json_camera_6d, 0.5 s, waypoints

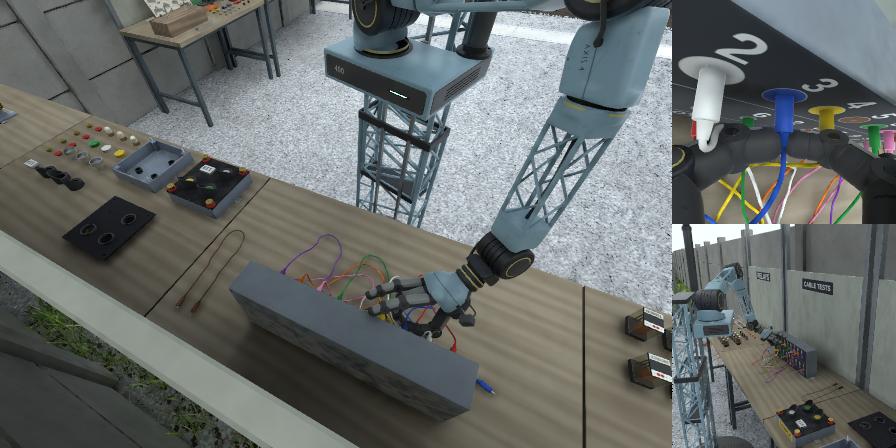R 154 239 709, -72 64 26, -69 -66 -29, 0, tips 0 -13 156, 30 98 175, 0 9 158, -30 96 176. Camera 855, -3 -62 -78
{"arm": {"position": [0.154, 0.239, 0.709], "rotation": [0.010, 0.389, -0.921, -0.690, -0.664, -0.288], "gripper": 0.000, "thumb": [0.000, -0.013, 0.156], "index": [0.030, 0.098, 0.175], "middle": [0.000, 0.009, 0.158], "ring": [-0.030, 0.096, 0.176]}}

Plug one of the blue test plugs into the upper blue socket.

{"arm": {"position": [0.151, 0.239, 0.706], "rotation": [0.005, 0.389, -0.921, -0.686, -0.669, -0.286], "gripper": 0.000, "thumb": [0.000, -0.015, 0.156], "index": [0.030, 0.114, 0.165], "middle": [0.000, 0.011, 0.157], "ring": [-0.030, 0.115, 0.165]}}
